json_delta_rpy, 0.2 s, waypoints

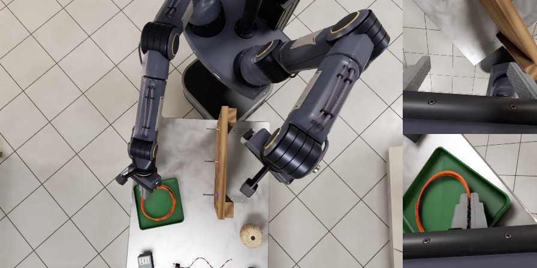R 687 226 873, 55 42 -72, 24 -91 -35, 2. L 350 377 1188, 0 0 -100, 0 -100 0, 110. Camera 475 303 1847, -8 -10 -99, -74 67 -1

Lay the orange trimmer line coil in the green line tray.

{"right": {"position": {"x": 0.4, "y": 0.2, "z": 0.0}, "grip": 0.12}, "left": {"rotation": {"roll": 0.1, "pitch": -0.1, "yaw": 0.0}}}
